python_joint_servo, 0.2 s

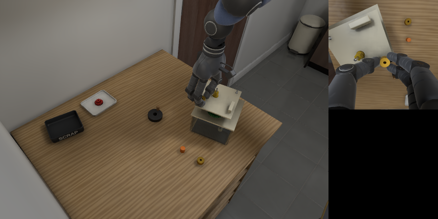R joints 131 31 -118 120 -68 27 97, 642 -117 175, 0 1 -100, 19 98 1, 15, tips 0 -19 177, 15 17 178, -15 20 178. Torso joints 592. Base. Camera 386 428 754, 41 -53 -74, -77 -63 3
arm.servo_j([2.278, 0.548, -2.053, 2.097, -1.195, 0.465, 1.686])
arm.gripper.move(0.015)
arm.move_thumb(0.000, -0.019, 0.177)
arm.move_index(0.015, 0.017, 0.178)
arm.move_middle(-0.015, 0.020, 0.178)
torso.move(0.592)
base.move(0.000, 0.000, 0.000)

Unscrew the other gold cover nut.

arm.servo_j([2.300, 0.536, -2.080, 2.093, -1.173, 0.479, 1.283])
arm.gripper.move(0.000)
arm.move_thumb(0.000, -0.010, 0.173)
arm.move_index(0.015, 0.010, 0.175)
arm.move_middle(-0.015, 0.014, 0.176)
torso.move(0.590)
